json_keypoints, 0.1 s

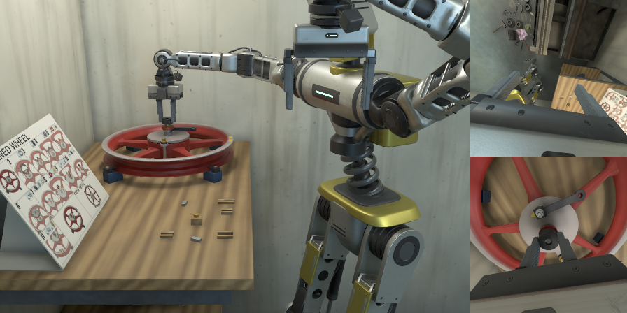R 324 -658 168, 0 0 -100, -81 59 0, 35. L 340 350 433, 0 0 -100, 89 -46 0, 110. Base. Camera 799 1035 616, -38 -87 -32, -92 40 -1
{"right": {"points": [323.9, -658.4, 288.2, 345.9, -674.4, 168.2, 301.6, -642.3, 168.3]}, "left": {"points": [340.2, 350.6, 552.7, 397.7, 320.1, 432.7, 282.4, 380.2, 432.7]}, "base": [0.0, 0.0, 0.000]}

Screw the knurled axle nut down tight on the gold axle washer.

{"right": {"points": [323.7, -658.5, 288.4, 333.4, -678.4, 168.4, 313.8, -638.2, 168.4]}, "left": {"points": [340.2, 350.7, 552.7, 397.6, 320.2, 432.7, 282.3, 380.3, 432.7]}, "base": [0.2, 0.0, 0.000]}
